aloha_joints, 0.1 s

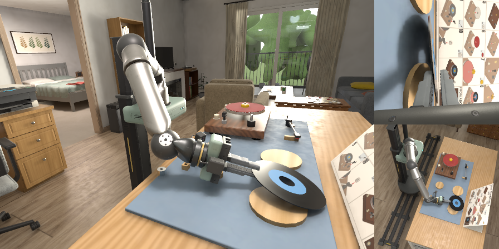R joints 67 67 22 73 76 53 -45, 618 -440 67, 92 29 -28, 26 8 96, 11. Torso joints 527. Base. Camera 668 -895 343, -42 84 -33, 90 43 -4
[1.162, 1.177, 0.393, 1.282, 1.324, 0.917, -0.788, 0.10, 0.527, 0.000, 0.000, 0.000]

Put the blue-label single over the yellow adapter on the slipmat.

[1.158, 1.174, 0.388, 1.283, 1.320, 0.913, -0.780, 0.10, 0.527, 0.000, 0.000, 0.000]
